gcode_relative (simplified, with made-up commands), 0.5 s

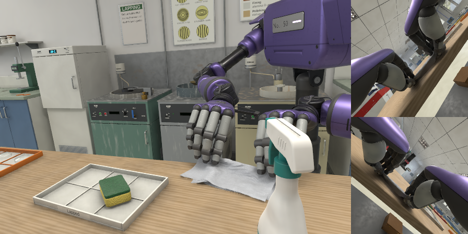R 639 462 37, 41 51 -76, 25 73 63, 0, tips 26 70 218, 37 92 221, 7 86 219, -22 88 213, -48 92 191. L 511 570 34, 48 56 -67, -63 -30 -71, 0, tips 26 -72 217, 37 -94 220, 7 -89 219, -22 -88 213, -49 -92 191. Camera 825 1170 373, -10 -96 -26, -99 13 -7

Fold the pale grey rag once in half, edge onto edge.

T1 G91 G1 X-0.2 Y-1.1 Z0.1
T2 G91 G1 X0.4 Y-0.9 Z1.4
